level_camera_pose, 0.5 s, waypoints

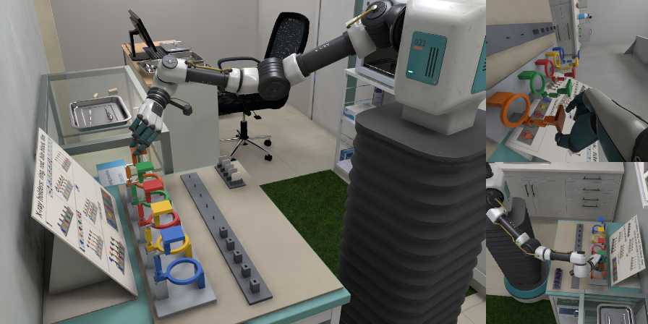R -303 503 1013, -63 70 -34, 39 -9 -92, 29, tips 15 17 124, 15 77 126, 7 44 74, -10 40 66, -21 38 59. Base. Camera 686, 0 48 88, 100 1 0
R424626503437570466539491408029t500500500i500500500m500500500r500500500l500500500 B500500500

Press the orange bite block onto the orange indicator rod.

R424619503437570466539491408029m499500499l500501501
